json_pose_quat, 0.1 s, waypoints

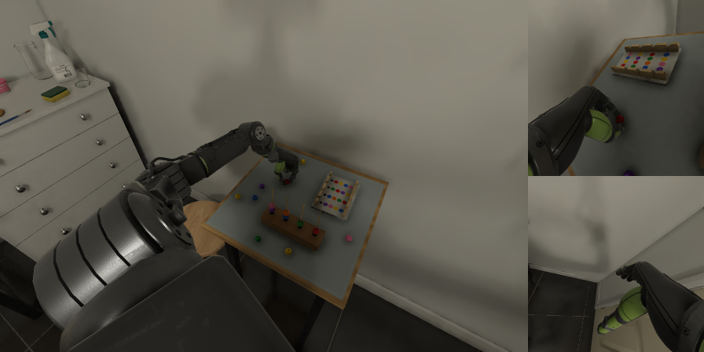R 465 -265 395, 0 0 -100, 100 0 0, 96, tips 15 -12 123, 21 106 124, 4 106 125, -13 107 122, -28 104 102. L 499 473 15, -4 -15 -99, -97 25 0, 5, tips 15 -32 124, 16 -59 125, 7 -44 69, -10 -40 61, -21 -40 55. Base. Head 51 46. Camera 73 64 635, 43 55 -72, 78 -62 0
{"right": {"position": [0.465, -0.265, 0.395], "rotation": [0.001, -0.707, -0.707, 0.001], "gripper": 0.096, "thumb": [0.015, -0.012, 0.123], "index": [0.021, 0.106, 0.124], "middle": [0.004, 0.106, 0.125], "ring": [-0.013, 0.107, 0.122], "little": [-0.028, 0.104, 0.102]}, "left": {"position": [0.499, 0.473, 0.015], "rotation": [0.063, 0.610, -0.788, 0.047], "gripper": 0.005, "thumb": [0.015, -0.032, 0.124], "index": [0.016, -0.059, 0.125], "middle": [0.007, -0.044, 0.069], "ring": [-0.010, -0.040, 0.061], "little": [-0.021, -0.040, 0.055]}, "base": [0.000, 0.000, 0.000], "head": [0.897, 0.797]}

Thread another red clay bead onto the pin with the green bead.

{"right": {"rotation": [0.001, -0.707, -0.707, 0.000]}, "left": {"position": [0.494, 0.465, 0.051], "rotation": [0.064, 0.611, -0.788, 0.046], "gripper": 0.000, "thumb": [0.016, -0.042, 0.121], "index": [0.017, -0.050, 0.122], "middle": [0.007, -0.044, 0.065], "ring": [-0.009, -0.040, 0.057], "little": [-0.021, -0.040, 0.052]}, "base": [0.000, 0.000, -0.001], "head": [0.880, 0.797]}
